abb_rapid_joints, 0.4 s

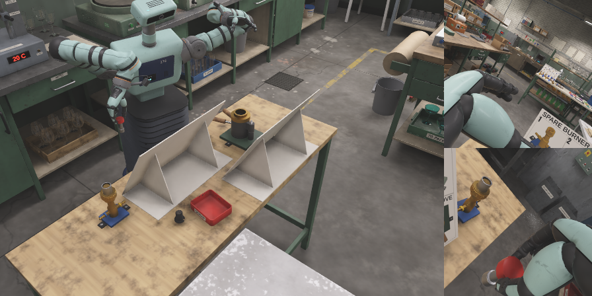R joints 150 76 -123 98 -129 117 -113, 539 -346 239, 2 0 -100, 37 -93 0, 15, tips 13 19 105, 13 56 105, 5 38 53. L joints 20 101 50 142 -151 106 -64, 421 296 391, 88 -43 -20, -45 -89 -6, 81, tips 13 10 103, 18 -89 104, 3 -89 105. Torso joints 163. Base. Camera 1689 -683 1000, -65 44 -62, 57 82 0
T_ROB_R: MoveAbsJ [149.5,75.9,-122.6,98.3,-128.5,117.0,-113.0], vmax, fine, tool0;
T_ROB_R: g_MoveTo 15.0;
T_ROB_R: Set_thumb [12.7,19.3,104.6];
T_ROB_R: Set_index [12.9,56.0,105.4];
T_ROB_R: Set_middle [5.1,37.7,52.7];
T_ROB_L: MoveAbsJ [20.3,100.8,49.6,142.3,-151.3,105.7,-64.4], vmax, fine, tool0;
T_ROB_L: g_MoveTo 80.6;
T_ROB_L: Set_thumb [12.7,10.3,103.3];
T_ROB_L: Set_index [17.8,-89.0,104.3];
T_ROB_L: Set_middle [3.4,-89.5,105.3];
Set_torso [163.1];
Set_base [0.0,0.0,0.0];

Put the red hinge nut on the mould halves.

T_ROB_R: MoveAbsJ [152.7,76.1,-120.4,107.7,-128.7,125.8,-108.0], vmax, fine, tool0;
T_ROB_R: g_MoveTo 0.3;
T_ROB_R: Set_thumb [14.0,35.8,100.5];
T_ROB_R: Set_index [15.2,40.4,100.5];
T_ROB_L: MoveAbsJ [20.3,100.9,49.4,142.3,-151.4,105.5,-64.2], vmax, fine, tool0;
Set_base [0.0,0.1,0.0];
